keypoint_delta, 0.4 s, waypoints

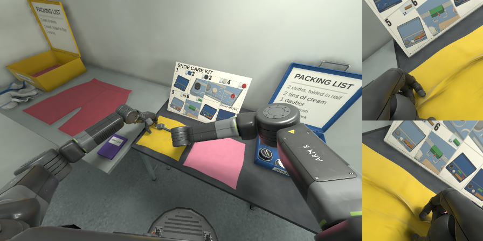R 15 616 398, -8 100 3, 44 1 90, 18, tips 15 22 124, 16 66 124, 6 44 67, -10 40 59, -21 40 54. L -162 616 488, 8 100 -4, -44 0 -90, 27, tips 15 -15 125, 16 -69 124, 6 -44 71, -9 -40 63, -21 -40 56. Base. Head 5 48. Camera 631, 0 75 66, 100 0 0

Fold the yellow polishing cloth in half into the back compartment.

R501503502508500515494499486t500513497i500494499m500501496r500501498l500501498 L501503501509500519492499482t500483498i500510499m500500495r500500496l500499497 B500500499
